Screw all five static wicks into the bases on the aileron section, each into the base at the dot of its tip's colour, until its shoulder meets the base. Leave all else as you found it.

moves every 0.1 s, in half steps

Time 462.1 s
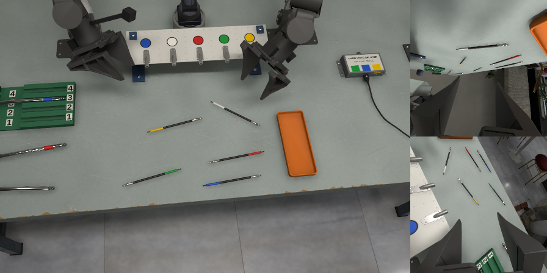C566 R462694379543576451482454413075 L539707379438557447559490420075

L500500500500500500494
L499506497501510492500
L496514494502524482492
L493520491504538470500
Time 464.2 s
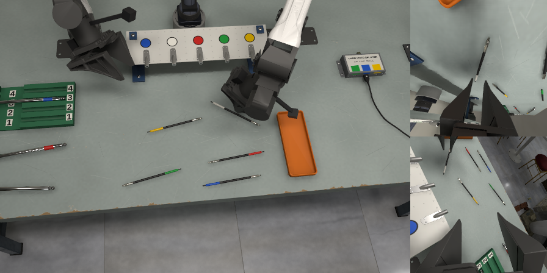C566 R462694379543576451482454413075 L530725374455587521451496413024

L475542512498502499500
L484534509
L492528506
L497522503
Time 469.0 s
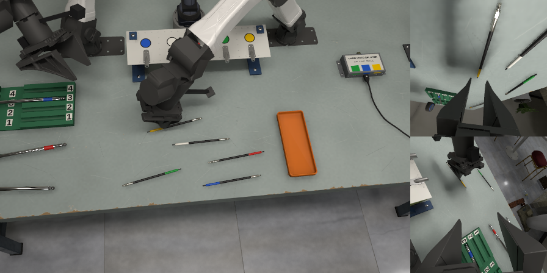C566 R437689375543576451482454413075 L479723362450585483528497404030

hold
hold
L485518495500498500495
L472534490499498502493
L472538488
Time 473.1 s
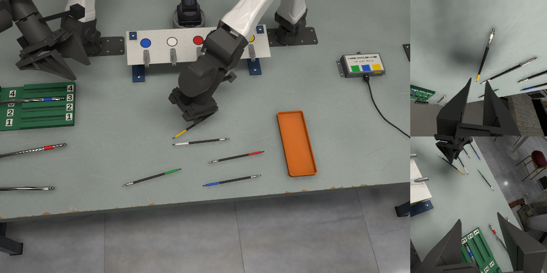C566 R437689375543576451482454413075 L500723364457585468559499419030

hold
L488518487498500499495
L474534478497500501493
L476538477
L484534486
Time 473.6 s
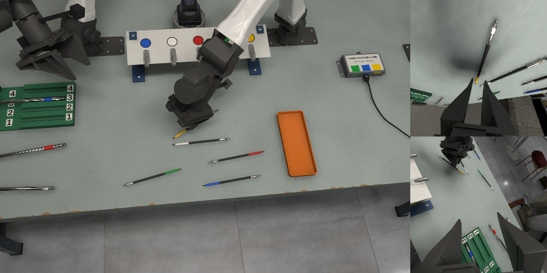C566 R437689375543576451482454413075 L496728362457584467558498419023

L492528493
L495522496
L499514497
hold
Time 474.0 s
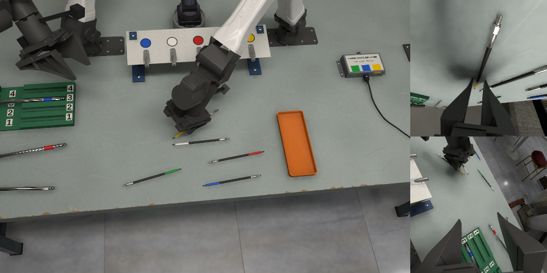C566 R437689375543576451482454413075 L495732361457584467558498419023

L498508499500500500477
hold
hold
hold
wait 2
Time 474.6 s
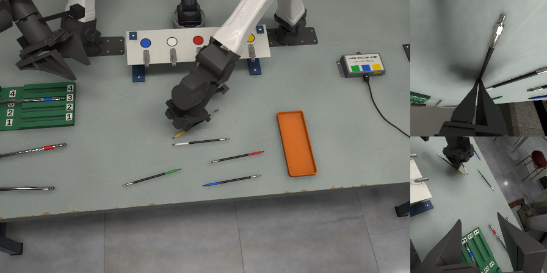C566 R437689375543576451482454413075 L495732361456584468558499419004

L525468496502486501500
L549432492504472506500
L580414490507456511500
L602420487508442513500
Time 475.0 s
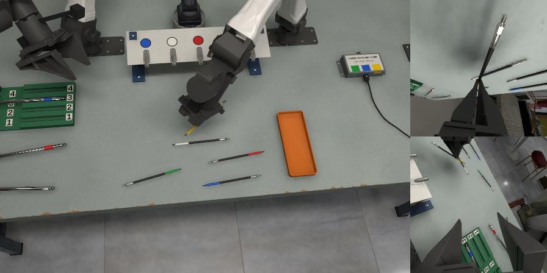C566 R437689375543576451482454413075 L505720359460583462573504432004

L618430495510434514500
L622436503509430516500
L621444511509428518500
L615452517506430519500
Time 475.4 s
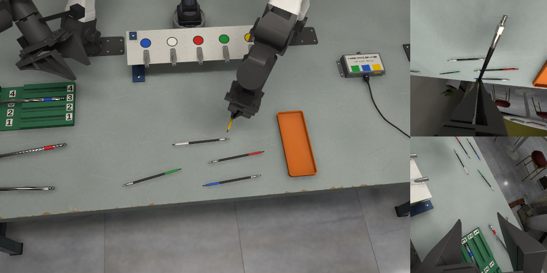C566 R437689375543576451482454413075 L528708360471582451594516471004

L607460523506432519500
L593466524505440517500
L562478530504458512500
L532488535502476507500
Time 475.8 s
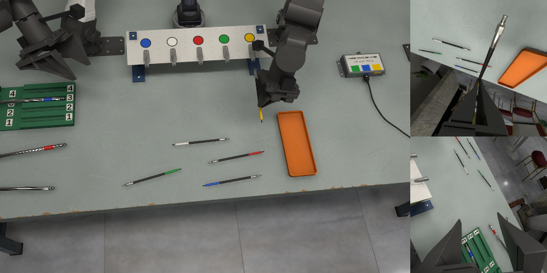C566 R437689375543576451482454413075 L543703365481581445597526505004

L512496527501490504500
hold
hold
hold
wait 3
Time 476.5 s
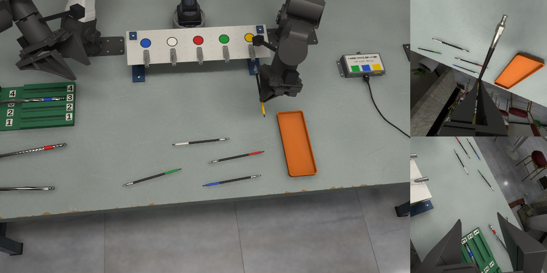C566 R437689375543576451482454413075 L544702367482581444596527507004

L500500506502498501500
L497500514
L497502514
L498502512500498500500
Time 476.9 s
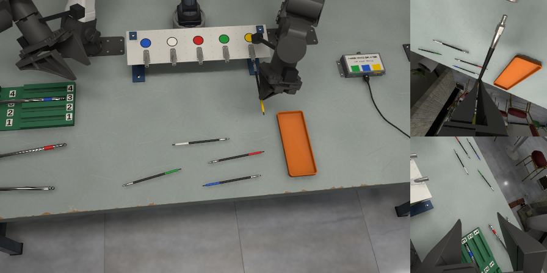C566 R437689375543576451482454413075 L543703369482581445596527508004

L500500511
L499500510
L499500508
L499500508
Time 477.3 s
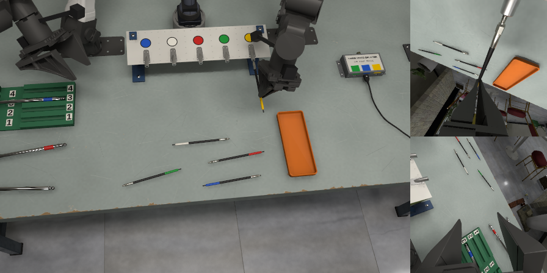C566 R437689375543576451482454413075 L543703371482581444596527509004

L499500508
L499500510
hold
hold
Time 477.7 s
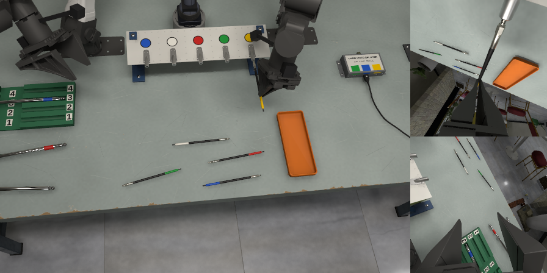C566 R437689375543576451482454413075 L543702371482580443596527508004

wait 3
L501502504501500515500
L501500503498500531500
L499500504496502541500
L501500503497502545500
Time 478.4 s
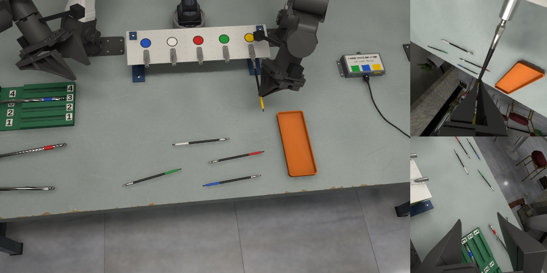C566 R437689375543576451482454413075 L543702371470576442591541507004

L501500503497502545500
L501500503496502541510
L499500502498500529508
hold
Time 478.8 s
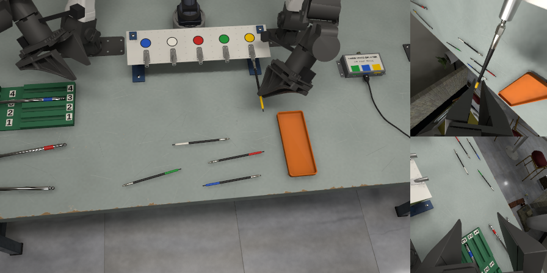C566 R437689375543576451482454413075 L544702372451564441578563505012

hold
L499500502500502500500
L497502516508506496500
L495506532518512491500
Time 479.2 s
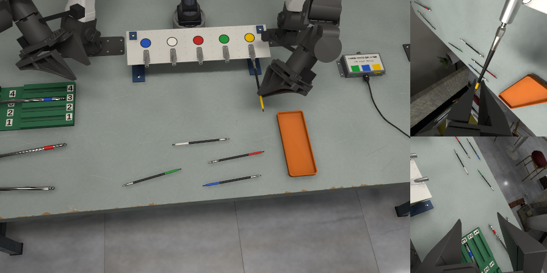C566 R437689375543576451482454413075 L543703373450565443577564505012

L494506540523516489500
L488504540523516489500
L465490522515512493500
L446478502
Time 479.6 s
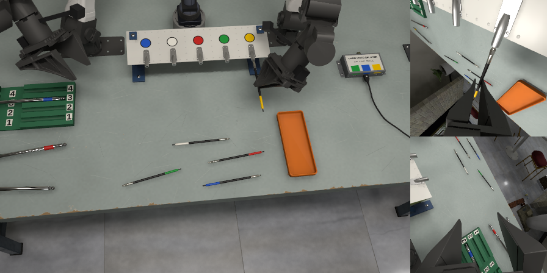C566 R437689375543576451482454413075 L541703379451575456582556506013

L442482497502504505500
L439488498
L437492497
L434492496
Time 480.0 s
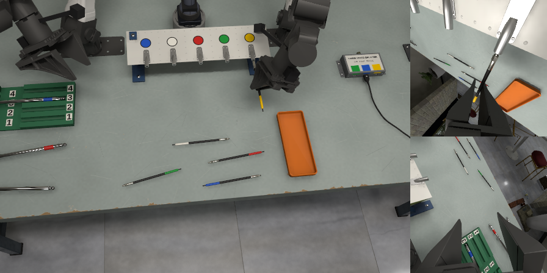C566 R437689375543576451482454413075 L539706378461581457588547509013

L434492496
L438494495
L462504499
L490516505
